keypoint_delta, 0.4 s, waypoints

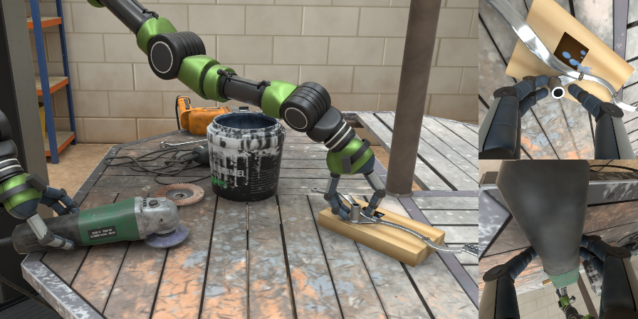R -317 439 780, 53 79 32, -18 -26 95, 55, tips 0 -37 145, 12 33 146, -12 37 146. L 242 419 838, 21 98 0, 91 -20 -37, 30, tips 0 24 145, 12 -23 147, -12 -23 146. Camera 476, 1 35 94, 100 -1 0

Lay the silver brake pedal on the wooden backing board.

R500500500501501496500498505t500497500i500502500m500502500 L497472502509499496491503504t500505500i500495500m500495500
